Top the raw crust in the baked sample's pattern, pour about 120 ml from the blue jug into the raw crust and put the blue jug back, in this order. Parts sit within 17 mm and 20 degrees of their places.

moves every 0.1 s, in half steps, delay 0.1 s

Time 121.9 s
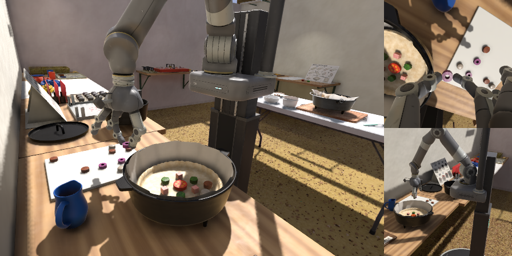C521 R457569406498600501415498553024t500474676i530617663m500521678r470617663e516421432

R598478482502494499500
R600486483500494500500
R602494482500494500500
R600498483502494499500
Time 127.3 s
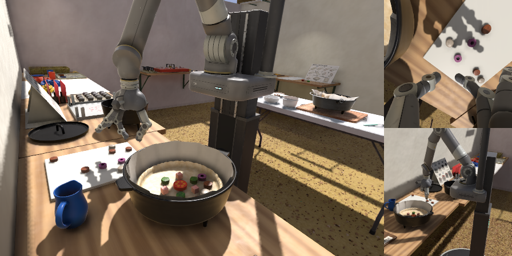C521 R447581437499600501404499529032t500471676i530622659m500527679r470624657e491423443

R423542547
R432538543500496500500
R447530532
R463520523499498503500
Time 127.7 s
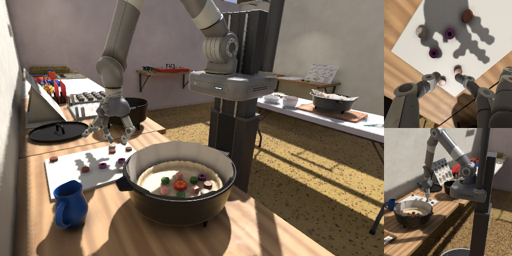C521 R429590447499600501403499525032t500471676i530622659m500527679r470624657e474433447

R478510514
R490504506
R497502502500500500500
hold
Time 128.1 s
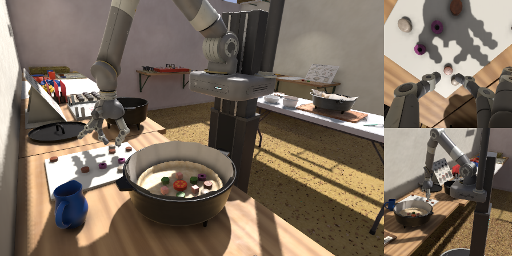C521 R424593451498600500403498524032t500471676i530622659m500527679r470624657e469436449

hold
hold
R499526498
R499548498499500498500
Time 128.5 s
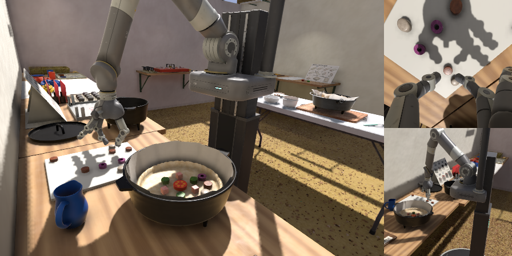C521 R424594451498600500403498524032t500471676i530622659m500527679r470624657e469436449

R500542500
R498522501
hold
R502502499
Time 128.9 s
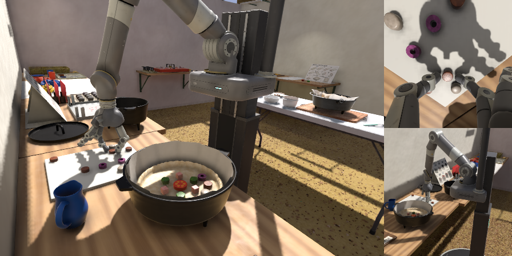C521 R423601451499600500403499524032t500471676i530622659m500527678r470624657e463442449

hold
hold
Rt500505500i500502498m500494500
hold
hold
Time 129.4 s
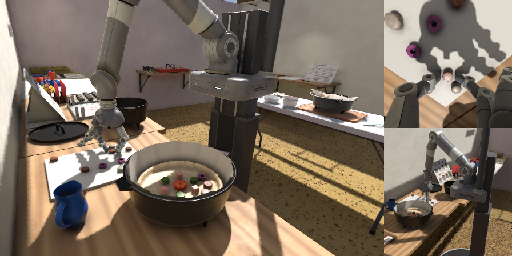C521 R423601451499600500403499524031t500472676i530622659m500526678r470624657e463442449

Rt500505500m500494500
Rt500501500m500498500
Rm500498499r500499501
Ri500502498r500497503
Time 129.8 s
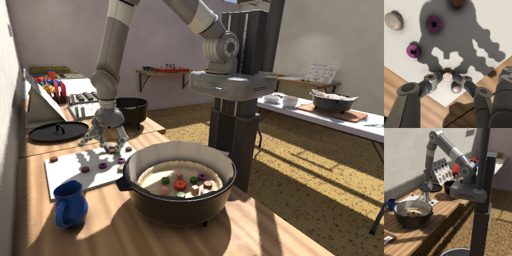C521 R423601451499600500403499524022t500475676i530621660m500521679r470624657e463442449

R500500500i500501499
R500494500r500497503
R502484499
R507466496r500499500
